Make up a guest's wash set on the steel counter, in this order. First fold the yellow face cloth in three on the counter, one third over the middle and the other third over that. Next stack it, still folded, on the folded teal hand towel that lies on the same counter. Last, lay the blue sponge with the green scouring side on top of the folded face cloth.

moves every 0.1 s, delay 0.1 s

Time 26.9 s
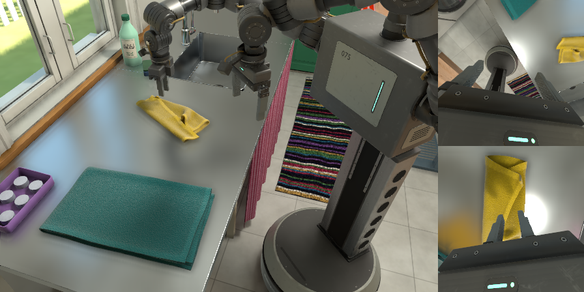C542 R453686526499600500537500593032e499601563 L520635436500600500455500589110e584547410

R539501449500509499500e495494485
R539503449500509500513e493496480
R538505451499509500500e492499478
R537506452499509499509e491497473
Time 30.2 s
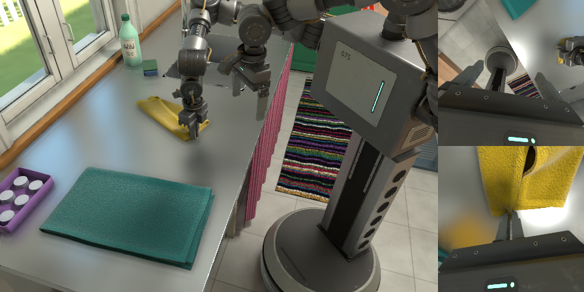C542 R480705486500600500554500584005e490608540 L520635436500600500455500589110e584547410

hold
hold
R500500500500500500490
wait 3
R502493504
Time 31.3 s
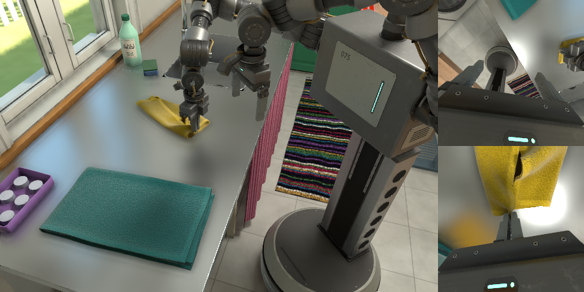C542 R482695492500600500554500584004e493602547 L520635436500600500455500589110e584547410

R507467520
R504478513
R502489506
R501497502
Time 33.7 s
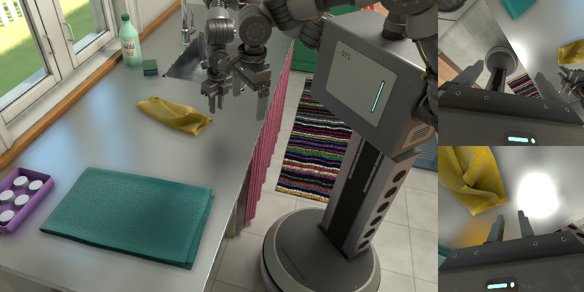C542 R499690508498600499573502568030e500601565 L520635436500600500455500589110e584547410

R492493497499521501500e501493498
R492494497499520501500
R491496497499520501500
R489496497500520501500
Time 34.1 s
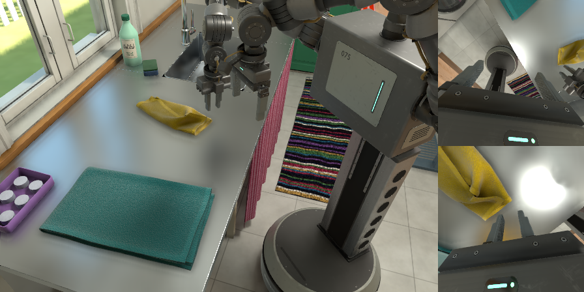C542 R496687507497600498589503546030e500599565 L520634436500600500455500589110e584546410

R489497497500521501500
R490498497500520501500
R491499497499521502500
R492499497500520502509
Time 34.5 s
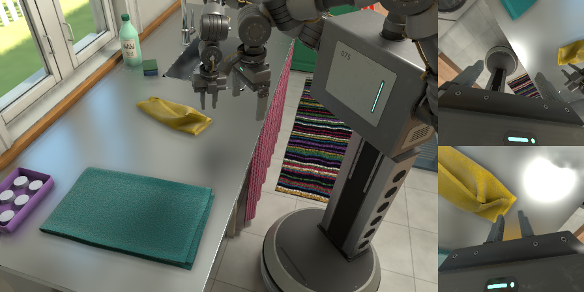C542 R492686505495600499598505521030e500598563 L520635436500600500455500589110e584546410

R492499497500520502500e498496493
R492500496500520501516e498492490
R492501496500521501500e498493491
R493502497500521501508e498495491
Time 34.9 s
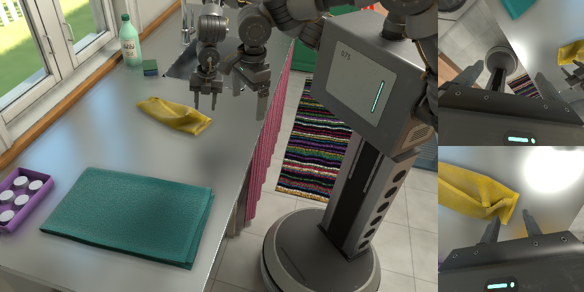C542 R489686504493600501599507490048e499596560 L520635436500600500455500589110e584546410

R494504498500520502500e497500492
R494504498500520502509
R494504498501520501500
R494503497501520501505
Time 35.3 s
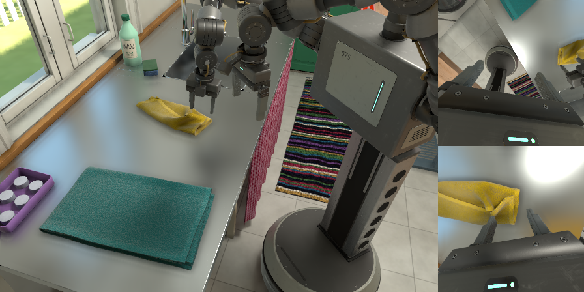C542 R486688503492600503593509464065e498597557 L520634436500600500455500589110e584546410

R496503497500517501500
R497503498500514501500
R498502500500508501500
hold
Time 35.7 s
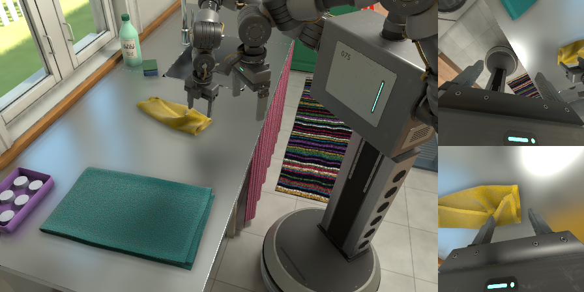C542 R485689503492600505585510448070e497597555 L520635436500600500455500589110e584546410

R500500500500501500500
hold
hold
R500499500500500500470
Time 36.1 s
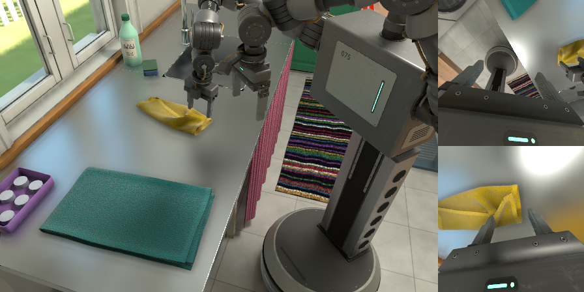C542 R485689503492600505584510447070e496597554 L520635436500600500455500589110e584546410

hold
hold
R501500500
hold
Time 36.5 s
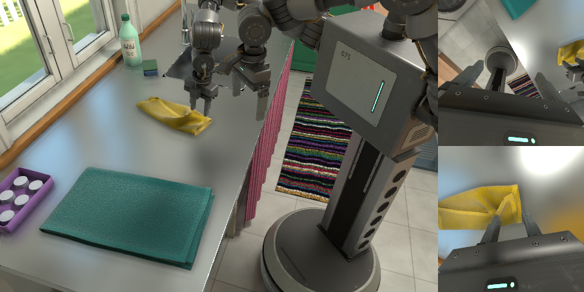C542 R485689503492600505584510447040e496597555 L520635436500600500455500589110e584546410

hold
R501508498
R503523495
R503533494
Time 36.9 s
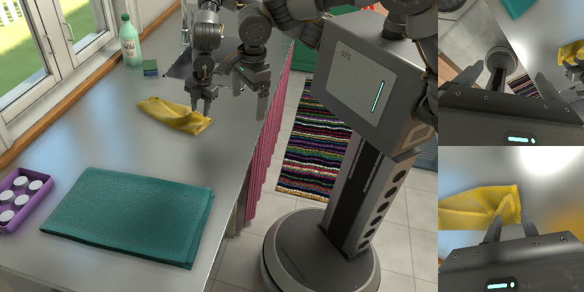C542 R485690502492600505584510447040e496598554 L520635436500600500455500589110e584546410

R501533496
R498527499e495515495
R497523502e497512497
R497517503
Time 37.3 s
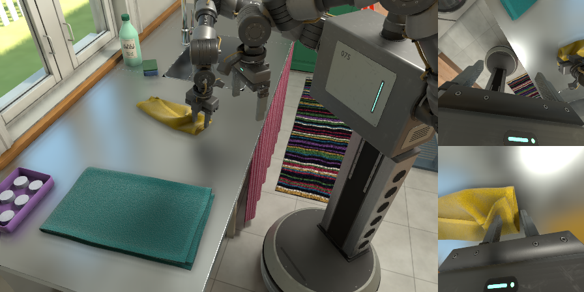C542 R485703501492600506584510447040e493606551 L520635436500600500455500589110e584546410

hold
R499503501
R500503500500499500490
R500503500500500500490
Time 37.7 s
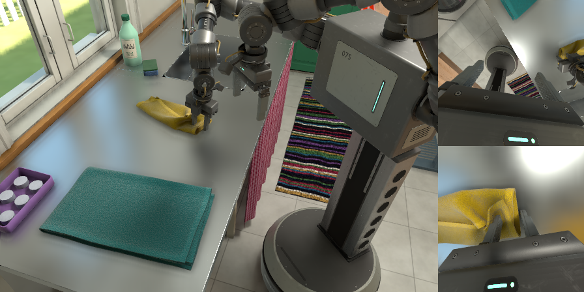C542 R485705502491599505584510447040e493607551 L521634436500600500455500589110e584546410

R500503500500500500490
R501503500500500499490
R501503500500500499490
R501503500500500499490
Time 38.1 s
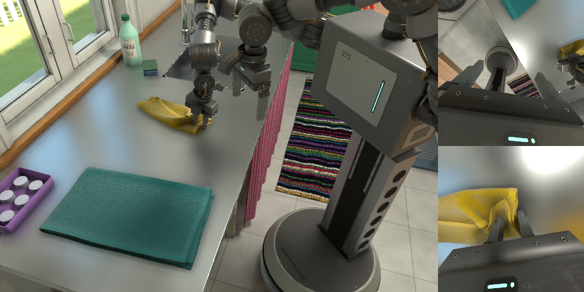C542 R484705502491599506584511447022e493607550 L520634436500600500455500589110e584546410

R500503500499500499490
R501503500499500499490
R501504500499500499493
R501504501500500499494
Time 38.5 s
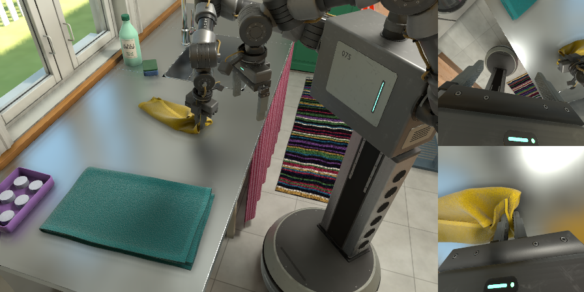C542 R484704501490599505584511447009e493607551 L521634436500600500455500589110e584546410

R500501501500500499495
R497485503501500499495
R494467505501500500500
R489449507501500501500
